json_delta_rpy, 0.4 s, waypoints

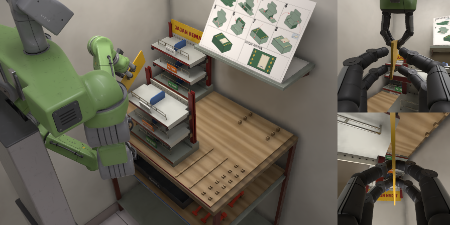R 450 242 1194, 54 21 -82, -37 93 0, 0, tips 19 -6 146, 18 7 145, -18 7 146, -18 -6 146. L 338 195 1131, 77 40 49, 44 -89 4, 16, tips 19 16 146, 18 -17 146, -18 -18 147, -18 16 146. Base. Camera -261 -879 2062, 48 59 -64, 74 -67 -6

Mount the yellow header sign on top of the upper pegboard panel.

{"right": {"position": {"x": 2.3, "y": -2.2, "z": 7.1}, "rotation": {"roll": 0.0, "pitch": 0.6, "yaw": 3.0}, "thumb": {"thumb_x": -0.1, "thumb_y": 25.2, "thumb_z": -15.3}, "index": {"index_x": 0.0, "index_y": -33.1, "index_z": -22.0}, "middle": {"middle_x": 0.0, "middle_y": -36.9, "middle_z": -25.4}, "ring": {"ring_x": 0.0, "ring_y": 34.9, "ring_z": -24.0}}, "left": {"position": {"x": -25.6, "y": -31.8, "z": -40.6}, "rotation": {"roll": -0.6, "pitch": 0.2, "yaw": -4.9}, "grip": 0.14, "thumb": {"thumb_x": 0.0, "thumb_y": 0.5, "thumb_z": 0.0}, "index": {"index_x": 0.0, "index_y": -0.9, "index_z": 0.0}, "middle": {"middle_x": 0.0, "middle_y": 0.4, "middle_z": -0.4}, "ring": {"ring_x": 0.0, "ring_y": 1.1, "ring_z": 0.1}}}
